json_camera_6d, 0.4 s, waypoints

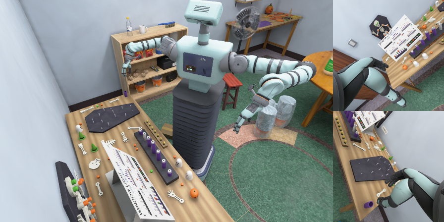R -311 -294 1481, 2 77 64, -55 55 -63, 40, tips 13 13 105, 20 66 106, 5 66 106. L 338 63 819, 2 76 65, 80 -40 45, 81, tips 13 10 103, 18 -89 104, 3 -90 105. Base. Camera 957, -2 -76 -65
{"right": {"position": [-0.311, -0.294, 1.481], "rotation": [0.837, 0.339, -0.429, -0.546, 0.546, -0.635], "gripper": 0.040, "thumb": [0.013, 0.013, 0.105], "index": [0.020, 0.066, 0.106], "middle": [0.005, 0.066, 0.106]}, "left": {"position": [0.338, 0.063, 0.819], "rotation": [-0.602, -0.510, 0.614, 0.798, -0.402, 0.448], "gripper": 0.081, "thumb": [0.013, 0.010, 0.103], "index": [0.018, -0.089, 0.104], "middle": [0.003, -0.090, 0.105]}, "base": [0.000, 0.000, 0.000]}

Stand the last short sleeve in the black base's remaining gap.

{"right": {"position": [-0.360, -0.187, 1.586], "rotation": [0.838, 0.342, -0.426, -0.546, 0.552, -0.630], "gripper": 0.050, "thumb": [0.013, 0.008, 0.105], "index": [0.020, 0.071, 0.106], "middle": [0.005, 0.071, 0.106]}, "left": {"position": [0.337, 0.063, 0.819], "rotation": [-0.602, -0.511, 0.614, 0.798, -0.402, 0.448], "gripper": 0.081, "thumb": [0.013, 0.010, 0.103], "index": [0.018, -0.089, 0.104], "middle": [0.003, -0.090, 0.105]}, "base": [0.000, 0.000, 0.000]}
